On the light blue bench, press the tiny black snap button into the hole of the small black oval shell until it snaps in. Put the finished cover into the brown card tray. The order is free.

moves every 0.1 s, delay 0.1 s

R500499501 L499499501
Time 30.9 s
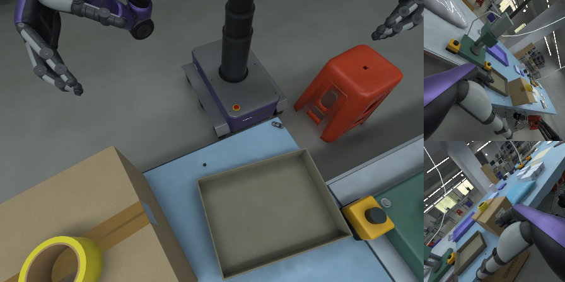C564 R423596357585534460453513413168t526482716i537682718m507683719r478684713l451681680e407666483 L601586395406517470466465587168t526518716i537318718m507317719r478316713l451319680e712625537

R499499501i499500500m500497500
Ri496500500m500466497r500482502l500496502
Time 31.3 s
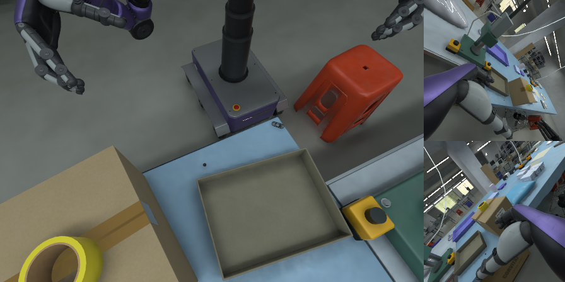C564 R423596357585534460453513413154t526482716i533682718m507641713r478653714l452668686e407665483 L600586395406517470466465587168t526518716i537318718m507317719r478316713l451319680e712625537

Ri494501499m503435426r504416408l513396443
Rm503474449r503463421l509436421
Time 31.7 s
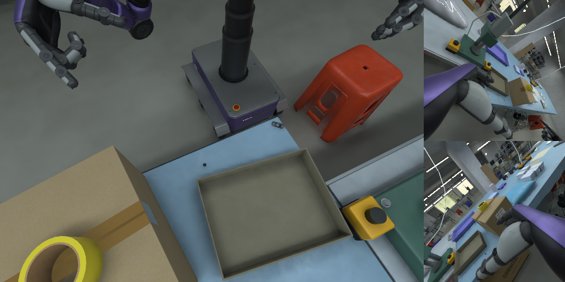C564 R423596357585534460453514413122t526481716i527683717m511576639r482570621l463565620e406665483 L600586395406517470466465587168t526518716i537318718m507317719r478316713l451319680e712625537

Rm500500492r501500497l502499494
Rl501500497
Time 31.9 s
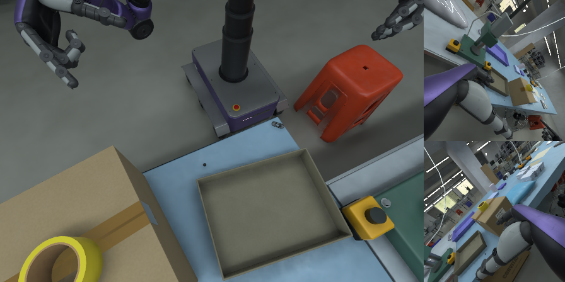C564 R423596356585534460453514413122t526481716i527683717m511576634r482570617l462567609e407665483 L600586395406517470466465587168t526518716i537318718m507317719r478316713l451319680e712625537

R499499500t500505501i500487502l500502495
R498499496500501501500t500512501i500481502
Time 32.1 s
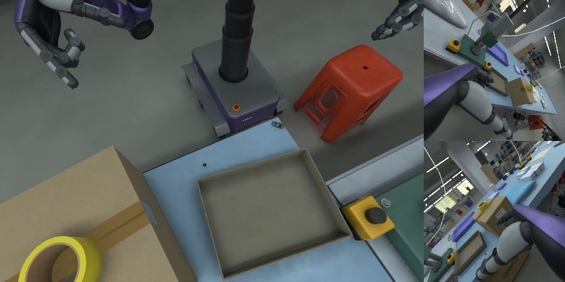C564 R423596356585534460453513413119t526483717i527679718m511576630r483570616l463567606e407666483 L600586395406517470466465587168t526518716i537318718m507317719r478316713l451319680e712625537

R497499489500502502500t500513501i500484501
R497499480501503503500t500513500i500488500
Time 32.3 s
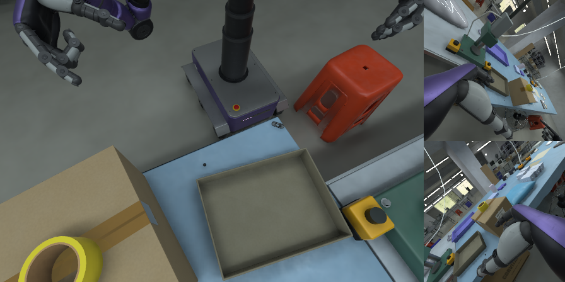C564 R422596355584535459453513413105t527490718i527666719m511576630r483570616l462568604e406665483 L600586395406517470466465587168t526518716i537318718m507317719r478316713l451319680e712625537

R497497470501504504500t500513500i500487500
R500495459502506506500t500513500i500487500
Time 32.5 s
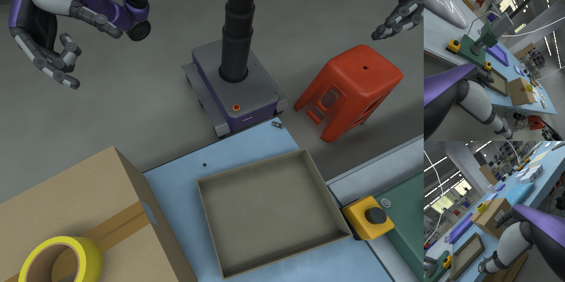C564 R421596347582538458450513414090t527501717i527657719m511576630r483570616l462568604e402664477 L600586395406517470466465587168t526518716i537318718m507317719r478316713l451319680e712625537

R504492453502507508500t500513500i500488500e477487451
R511489452501508508500t500512500i500487500
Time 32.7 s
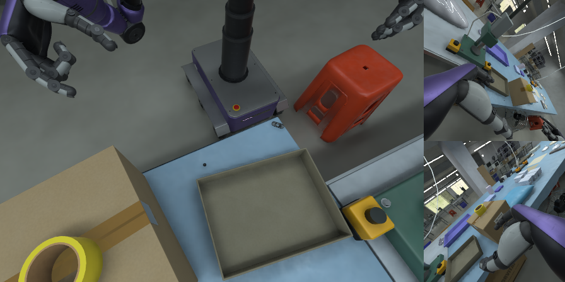C564 R422595339580541456448512416080t527507718i527650719m511576630r483570616l462568604e399662473 L600586395406517470466465587168t526518716i537318718m507317719r478316713l451319680e712625537

R516486453501508508500t500512500i500488500
R521485455501509508500t500511500i500488500
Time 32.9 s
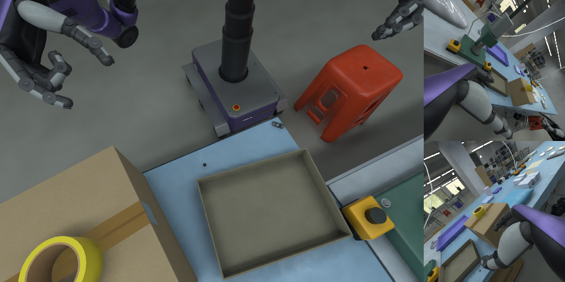C564 R424594328576547454444511418068t527515718i527642719m511576630r483570616l462568604e393659462 L600586395406517470466465587168t526518716i537318718m507317719r478316713l451319680e712625537

R525484457500509507500t500511500i500488494
R531482462500508507500t500510500i500488488
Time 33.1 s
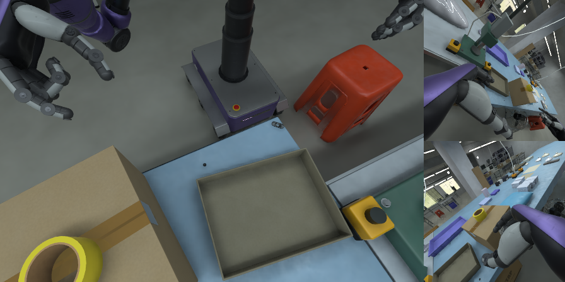C564 R428591318571552451439509421057t527522718i527634719m511576630r483570616l462568604e388654451 L600586395406517470466465587168t526518716i537318718m507317719r478316713l451319680e712625537

R537481466500507507500t500510499i501489481
R540480470500507506500t500510493i502489485
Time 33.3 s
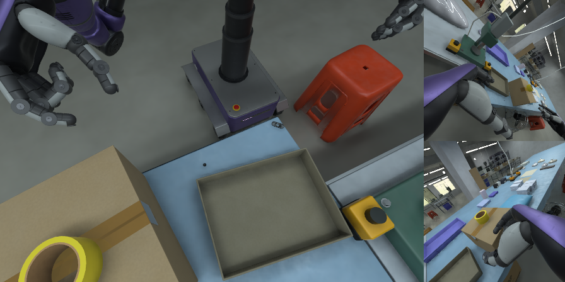C564 R437587307564557448434507425043t527530717i527623706m511576630r483570616l462568604e383645433 L600586395406517470466465587168t526518716i537318718m507317719r478316713l451319680e712625537

R542481475500506506500t500510488i502490492
R542482482500505506500t501509484i501490498
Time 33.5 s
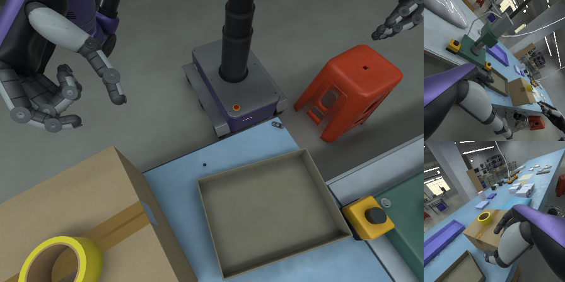C564 R446583300558560446430504429033t527538711i529616698m511576630r483570616l462568604e383638420 L600586395406517470466465587168t526518716i537318718m507317719r478316713l451319680e712625537

R541483488500504505500t502509485i501494500e502463448
R538485495500503504500t502510490i501496499e493457456
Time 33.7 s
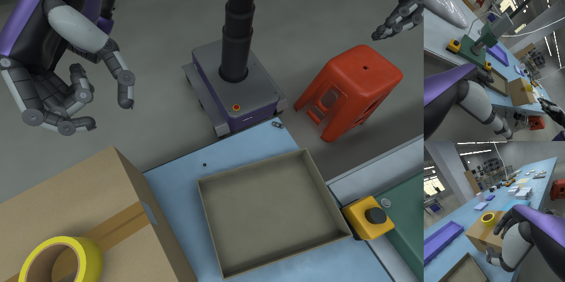C564 R452581297554563444427502432025t528542702i529612698m511576629r483570616l462568604e383634414 L600586395406517470466465587168t526518716i537318718m507317719r478316713l451319680e712625537

R532489500501502504500t501509496e489455463
R528491503501501503500i500498500e494460468
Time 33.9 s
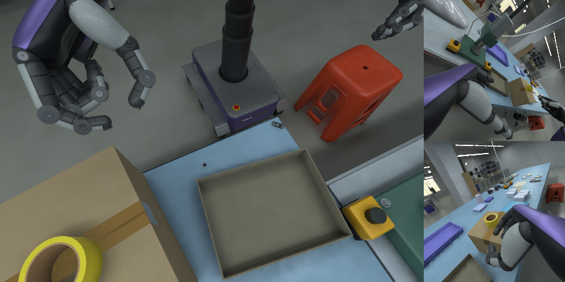C564 R461578296548566442423499436017t529550696i530610698m511576629r483570616l462568604e379619400 L600586395406517470466465587168t526518716i537318718m507317719r478316713l451319680e712626537

R526492503501500503500t500505500e507472470
R520494504502499502500t500497501i500495498m500500499r500501498l501500499e516486476
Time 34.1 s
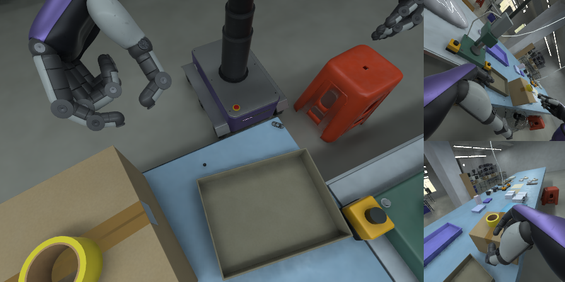C564 R465577296545567441422497438015t529552696i530610698m511576629r483570616l462568604e378615397 L600586395406517470466465587168t526518716i537318718m507317719r478316713l451319680e712625537

R515496505502499501500t501502500i500499500m500501501r500501500l501500500e517494482
R511497506501499501500r500500501 L499499502
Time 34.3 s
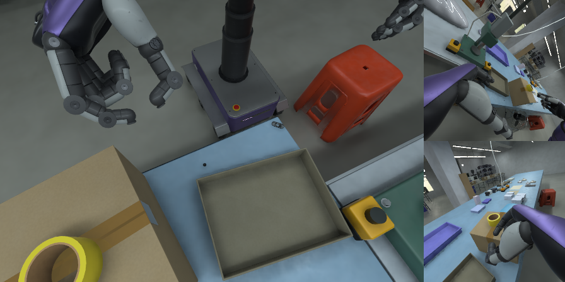C564 R469576296543569441421496439014t529552696i530608697m511576629r483571615l463568604e381611391 L601586395406517470466465587168t526518716i537318718m507317719r478316713l451319680e712625537

R512497506501499501500
R514497506501499501500e508487486
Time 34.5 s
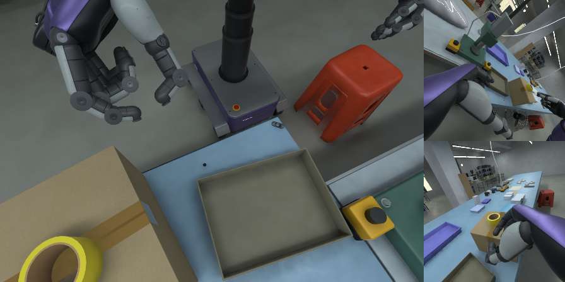C564 R472576297541569441421495439013t530554696i530609698m511576630r483570616l463568604e384609388 L600586395406517470466465587168t526518716i537318718m507317719r478316713l451319680e712625537

R512497506501500502500e496472485
R512495506501500502500e490459484
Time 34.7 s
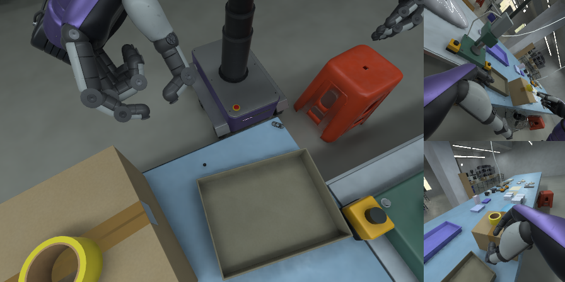C564 R475575298539570440420494440012t530554696i530609698m511576630r483570616l463568604e384603384 L600586395406517470466465587168t526518716i537318718m507317719r478316713l451319680e712625537

R511496506502500501500e485451486
R509498506502499501500e485453490
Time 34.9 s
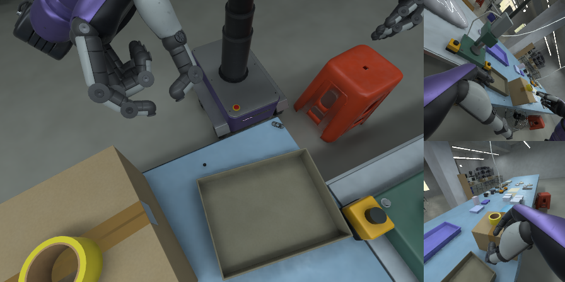C564 R478575299537571440419492442012t530554696i530609698m511576630r483570616l463568604e381592381 L600586395406517470466465587168t526518716i537318718m507317719r478316713l451319680e712625537

R506500507503498501500e488460493
R502501507503499501500e489465495
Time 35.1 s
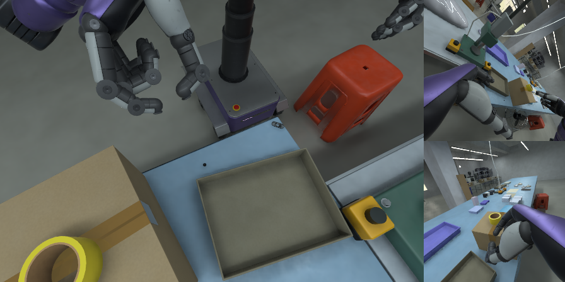C564 R480575300535571440419491442012t530554696i530609698m511576630r483570616l463568604e379587380 L601586395406517470466465587168t526518716i537318718m507317719r478316713l451319680e712625538

R502501507503499501500e492466495
R504501507503499501500e496468494
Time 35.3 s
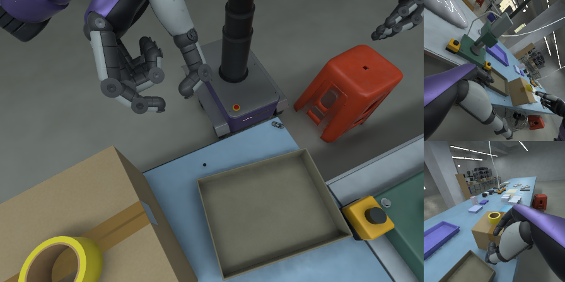C564 R481576301534573440418491443012t530554696i530609698m511576630r483570616l463568604e376576378 L600586395406517470466465587168t526518716i537318718m507317719r478316713l451319680e712625537

R504501507503499501500e499469494
R503500506503500501500e500469494
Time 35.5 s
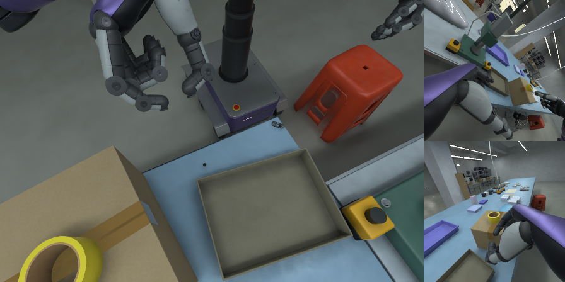C564 R482576302533573440418491444012t530554696i530609698m511576630r483570616l463568604e376572377 L600586395406516470466465587168t526518716i537318718m507317719r478316713l451319680e712626537

R504500507503499501500e503470494
R505500507503499502500e505471493
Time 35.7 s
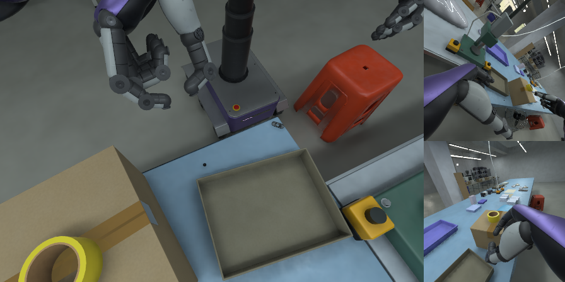C564 R483577304531574441418490444012t530554696i530609698m511576630r483570616l463568604e375562376 L600586395406516470466465587168t526518716i537318718m507317719r478316713l451319680e712625538

R503502507503500502500e507472493
R502504508504501502500e507471493
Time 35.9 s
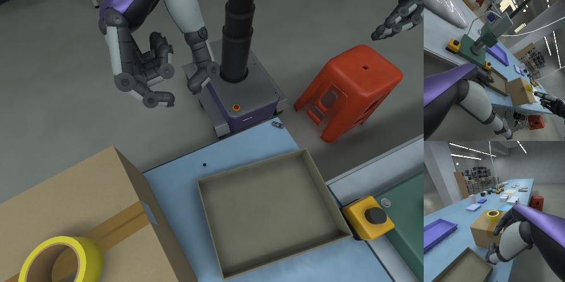C564 R484578305530575441417489445012t530554696i530609698m511576630r483570616l463568604e375555375 L600586395406516470466465587168t526518716i537318718m507317719r478316713l451319680e712625538

R502508509505501503500e510473492
R502508509505501503500e512474492
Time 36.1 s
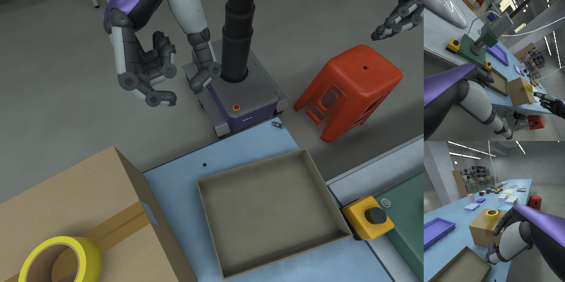C564 R484579306528577442417490445012t530554696i530609698m511576630r483570616l463568604e376552375 L600586395406516470466465587168t526518716i537318718m507317719r478316713l451319680e712625537

R503509510505501503500e512475492
R502513511505501504500e513478492 Le499499497
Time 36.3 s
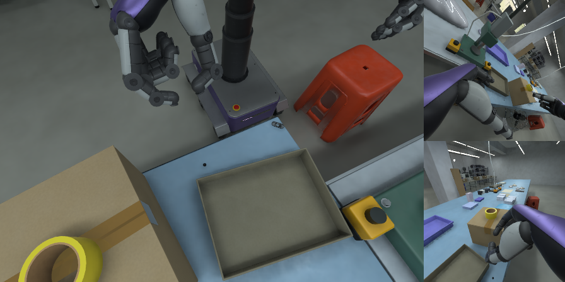C564 R484582308526579444416489446012t530554696i530609698m511576630r483570616l463568604e377546374 L601586395406517470466465587168t526518716i537318718m507317719r478316713l451319680e712625537

R500523511507501505500e515485491 Le500500495
R500533509510501505500e515492491
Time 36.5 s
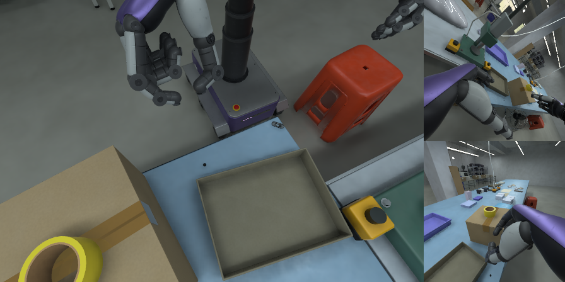C564 R485587311522582447416489447012t530554696i530609698m511576630r483570616l463568604e379539373 L600586395406517470466465587168t526518716i537318718m507317719r478316713l451319680e712625538

R500537503511500505500e515497491
R500538500511500505500e514503490
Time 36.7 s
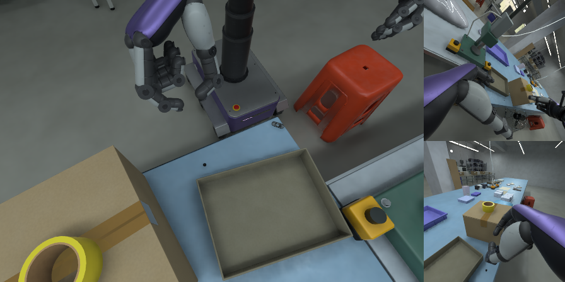C564 R485596312519586453416490446012t530554696i530609698m511576630r483570616l463568604e381538372 L601586395406517470466464587168t526518716i537318718m507317719r478316713l451319680e712625537

R501538500510499505500
R501539499510499505500
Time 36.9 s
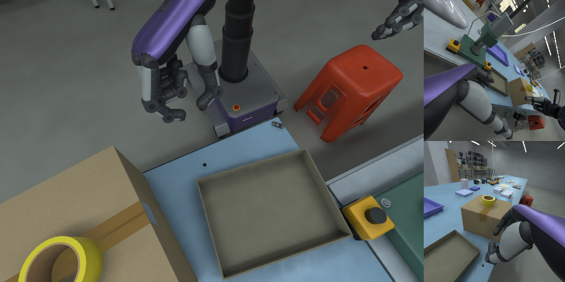C564 R485605312516590460417491445012t530554696i530609698m511576630r483570616l463568604e383540370 L600586395406517470466465587168t526518716i537318718m507317719r478316713l451319680e712625538

R501539499510500504500
R501539499509500504500e517512489
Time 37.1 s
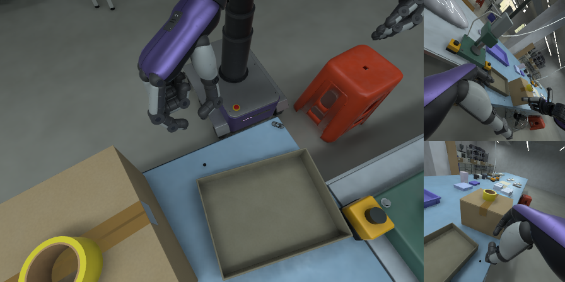C564 R485614312513594468417493445012t530554696i530609698m511576630r483570616l463568604e385543368 L601586395406517470466465587168t526518716i537318718m507317719r478316713l451319680e712625538

R501539499508500504500e518510489
R500539499509500504500e517513490
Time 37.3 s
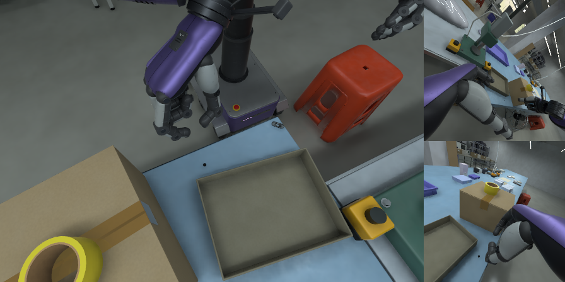C564 R485623312510596474417494444012t530554696i530609698m511576630r483570616l463568604e388544367 L600586395406517470466464587168t526518716i537318718m507317719r478316713l451319680e712625537

R501538499509500503500e519513490 Le497502495
R501538499508499503500e519512490
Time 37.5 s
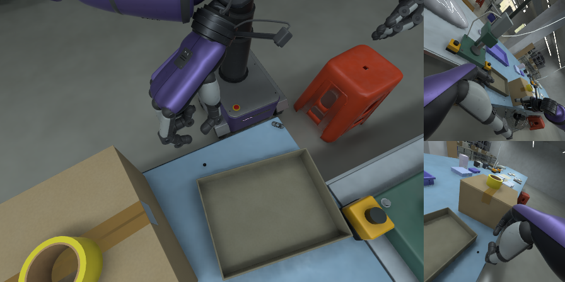C564 R485632312508598482417496444012t530554696i530609698m511576630r483570616l463568604e391547365 L600586395406517470466465587168t526518716i537318718m507317719r478316713l451319680e712625538

R501539499508499504500
R501535499507500503500
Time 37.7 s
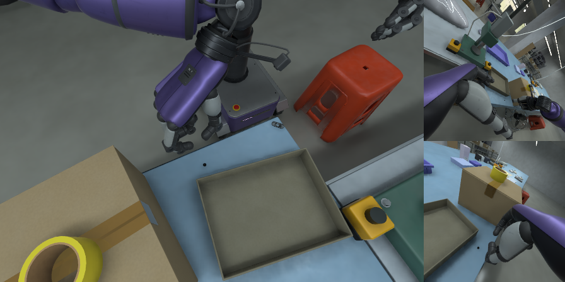C564 R485639312506599487418497444012t530554696i530609698m511576630r483570616l463568604e392548364 L601586395406517470466464587168t526518716i537318718m507317719r478316713l451319680e712625537

R500530500506500503500
R500526500505499502500
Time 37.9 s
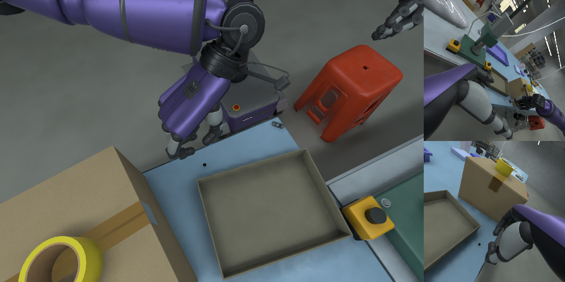C564 R485648312502600494417498444012t530554696i530609698m511576630r483570616l463568604e396552362 L600586395406517470466465587168t526518716i537318718m507317719r478316713l451319680e712625537

R501521500504499501500e517507493
R500515500503500501500e515506494
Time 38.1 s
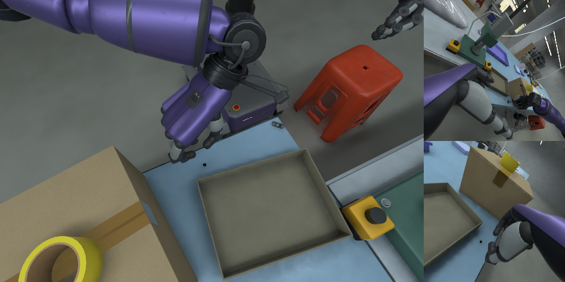C564 R485654312501600498418500443012t530554696i530609698m511576630r483570616l463568604e398553361 L601586395406517470466465587168t526518716i537318718m507317719r478316713l451319680e712626537

R500508500
R500503501500500500500
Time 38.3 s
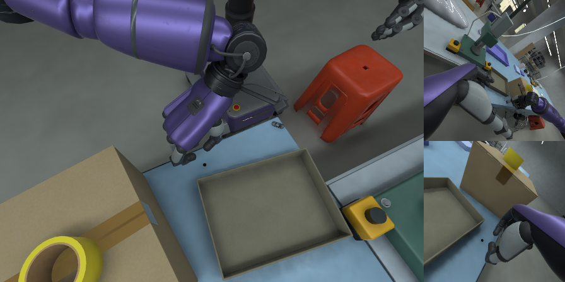C564 R485656312500600500417500444012t530554696i530609698m511576630r483570616l463568604e399554361 L600586395406517470466465587168t526518716i537318718m507317719r478316713l451319680e712625538

hold
R499500501
